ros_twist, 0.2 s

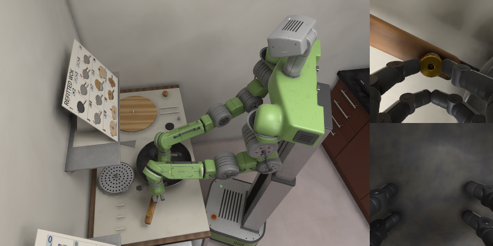R 490 148 30, 1 1 -100, -28 96 0, 70, tips 18 -43 146, 18 43 146, -18 43 146, -18 -43 146. L 452 351 105, 0 0 -100, 51 -86 0, 18, tips 18 16 146, 18 -18 146, -18 -6 142, -18 6 142. Base. Camera 200 825 1327, 16 -61 -78, -96 -29 2

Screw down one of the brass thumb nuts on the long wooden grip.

right_twist: {linear: {x: 0.000, y: 0.000, z: 0.000}, angular: {x: 0.00, y: 0.00, z: 0.00}}
right_gripper: {position: 0.071}
right_thumb: {thumb_x: 0.000, thumb_y: 0.000, thumb_z: 0.000}
right_index: {index_x: 0.000, index_y: 0.000, index_z: 0.000}
right_middle: {middle_x: 0.000, middle_y: 0.000, middle_z: 0.000}
right_ring: {ring_x: 0.000, ring_y: 0.000, ring_z: 0.000}
left_twist: {linear: {x: -0.008, y: 0.035, z: 0.000}, angular: {x: 0.00, y: 0.00, z: -2.01}}
left_gripper: {position: 0.003}
left_thumb: {thumb_x: 0.000, thumb_y: 0.000, thumb_z: 0.000}
left_index: {index_x: 0.000, index_y: 0.000, index_z: 0.000}
left_middle: {middle_x: 0.000, middle_y: 0.000, middle_z: 0.000}
left_ring: {ring_x: 0.000, ring_y: 0.000, ring_z: 0.000}
cmd_vel: {linear: {x: 0.000, y: 0.000}, angular: {z: 0.00}}
